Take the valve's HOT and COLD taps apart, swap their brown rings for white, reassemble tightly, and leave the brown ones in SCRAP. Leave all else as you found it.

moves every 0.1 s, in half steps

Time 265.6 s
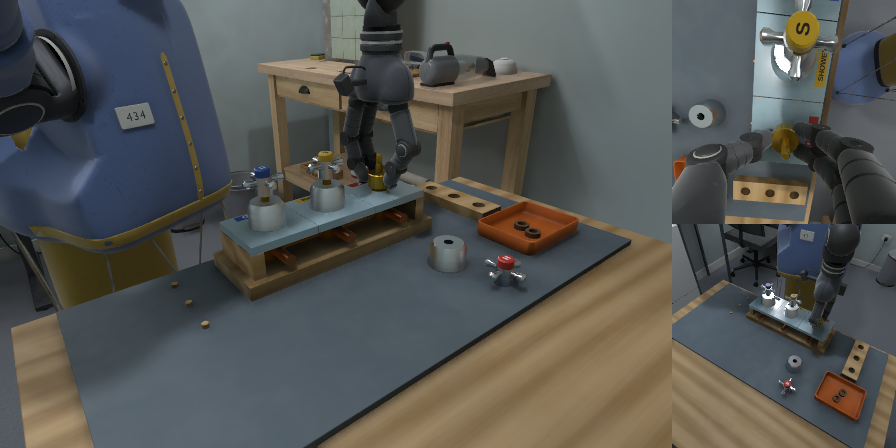C526 R517562421500600500444500583024t500475676i515520678m485522678e436442354

R501496504500598498500
R501498504498590500500
R501498504498578500500e508518490
R501498504500552500500
R503496503500526498500
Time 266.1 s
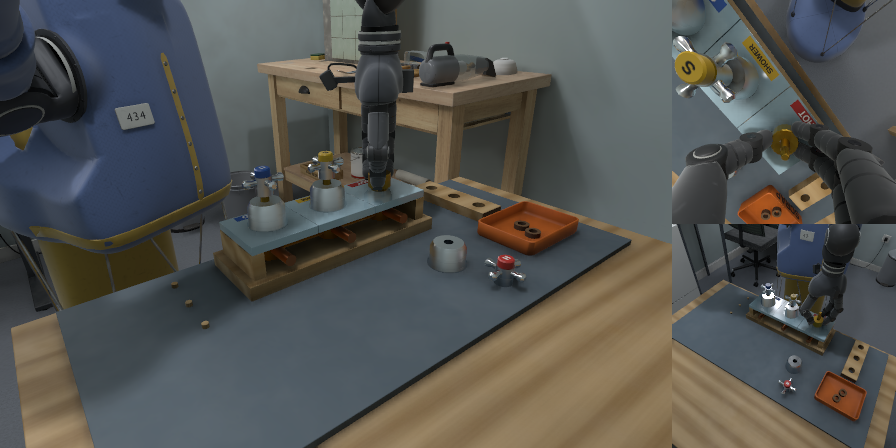C526 R516562422500600500511500599023t500475676i515517677m485522678e437447351

Ri500479490m500471488
hold
Rt500529487i500481492m500474489
Rt500514495i500491497m500488496
Rt500499500i500501500m500500501
Rt500498500i500502500m500501500
Rt500497500i500503500m500502500
Rt500497500i500503500m500503500
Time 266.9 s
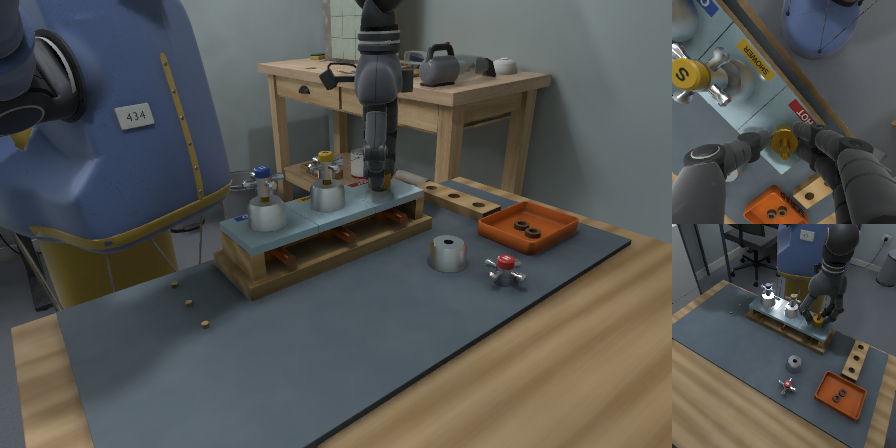C526 R516561422500600500515500599028t500472676i515521678m485525679e438447351

Rt500494500i500510500m500507500
R500498502t500494500i500510499m500506499
Rt500497500i500510499m500504499
Rt500501500i500504500
Ri500500501
